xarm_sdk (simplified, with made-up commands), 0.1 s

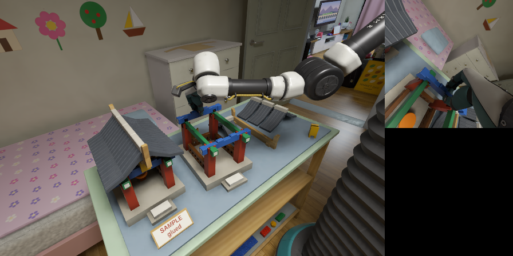R 541 -420 200, -23 -9 -97, 36 -93 0, 7, tips 15 35 125, 21 57 126, 6 57 125, -10 43 56, -22 42 51. Base. Camera 660 210 545, -12 -83 -55, -98 18 -7
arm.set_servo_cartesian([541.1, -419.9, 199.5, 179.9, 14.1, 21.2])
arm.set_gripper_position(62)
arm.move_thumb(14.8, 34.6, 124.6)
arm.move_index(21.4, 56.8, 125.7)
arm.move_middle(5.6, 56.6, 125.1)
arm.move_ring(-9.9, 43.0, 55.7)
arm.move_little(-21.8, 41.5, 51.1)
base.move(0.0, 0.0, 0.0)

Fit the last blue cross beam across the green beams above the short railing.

arm.set_servo_cartesian([541.7, -419.6, 197.5, 179.6, 13.8, 20.7])
arm.set_gripper_position(0)
arm.move_thumb(17.6, 59.6, 114.7)
arm.move_index(20.0, 40.8, 118.8)
arm.move_middle(5.8, 48.3, 121.5)
arm.move_ring(-10.0, 42.8, 55.7)
arm.move_little(-21.4, 41.5, 51.2)
base.move(-0.3, 0.1, 0.0)
